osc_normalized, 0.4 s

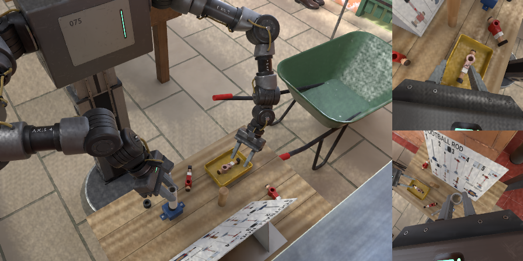R 612 -62 377, 37 38 -85, 71 -70 0, 22. L 500 322 77, 15 -57 -81, -97 -26 0, 52. Base. Camera 996 -277 1169, -51 38 -77, 58 81 2

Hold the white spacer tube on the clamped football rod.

[0.000, 0.000, 0.000, 0.000, 0.000, 0.000, 1.00, 0.211, 0.054, 0.034, -0.072, -0.022, 0.462, 0.05, 0.000, 0.000, 0.000]
